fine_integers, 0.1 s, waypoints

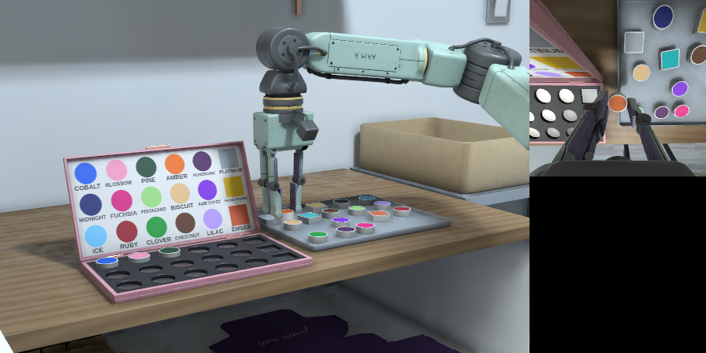R 641 193 65, 0 -1 -100, -3 -100 1, 30. Base. Camera -332 812 345, 84 -50 -20, -52 -86 -1
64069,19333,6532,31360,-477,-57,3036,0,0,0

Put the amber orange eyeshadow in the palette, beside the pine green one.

63560,24307,6532,31375,-723,-5,2782,27,43,2
